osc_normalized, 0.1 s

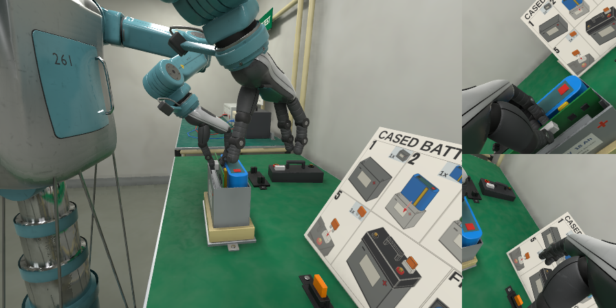R 507 -180 253, 0 0 -100, 83 56 0, 96, tips 15 -12 123, 21 106 124, 4 106 125. L 418 39 165, 6 4 -100, -97 -24 -7, 8, tips 16 -35 124, 22 -57 125, 4 -59 124. Base. Camera 457 -538 345, -1 96 -27, 100 1 2

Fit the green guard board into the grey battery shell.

[0.000, 0.000, 0.000, 0.000, 0.000, 0.000, -1.00, 0.000, 0.000, 0.000, 0.000, 0.000, 0.000, 0.000, 0.000, 0.000, 0.000, 0.000, 0.000, 0.000, 0.000, 0.000, 0.80, 0.000, 0.000, 0.000, 0.002, -0.009, 0.000, 0.000, 0.000, 0.000, 0.000, 0.000, 0.000]
